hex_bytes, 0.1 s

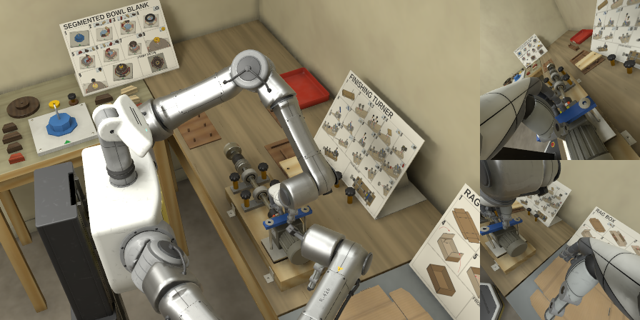R 105 1245 967, -24 97 6, 75 15 65, 104, tips 9 -10 133, 25 112 135, 6 113 135, -11 113 131. L 18 1315 1229, -1 100 3, 39 3 -92, 19, tips 15 -30 134, 26 -64 136, 6 -65 135, -11 -45 61. Base. Camera 1492, -6 66 74, 100 9 0

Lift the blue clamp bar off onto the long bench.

8008008008008008000008008008008008008008008008008008008008167FA77F800800800F68800800800800800800800800800800800800800800800
